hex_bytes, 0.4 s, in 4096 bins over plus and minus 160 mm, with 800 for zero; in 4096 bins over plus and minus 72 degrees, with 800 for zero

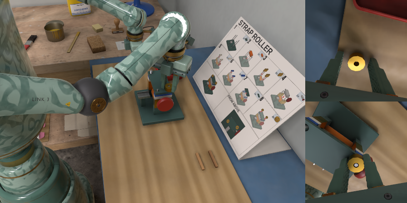R 71 542 622, 0 100 1, 89 0 -46, 25. L -53 663 914, 1 100 0, 23 0 -97, 44. Base. Camera 686, 2 70 71, 100 -3 0

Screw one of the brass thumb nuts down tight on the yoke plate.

8047F58017F9805D7CDA98008008008008008009A2800800800
